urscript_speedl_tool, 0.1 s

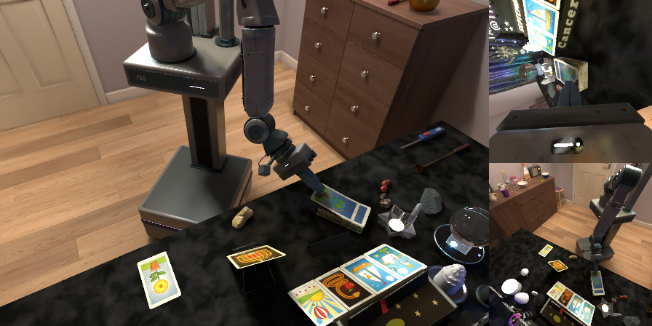R 199 628 554, 71 58 -41, -50 82 29, 0. Camera 692, 0 70 72, 100 0 0

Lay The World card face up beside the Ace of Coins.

speedl(in_tool([-0.003, -0.068, -0.030, 0.00, 0.00, 0.00]), a=5)
rq_move(255)
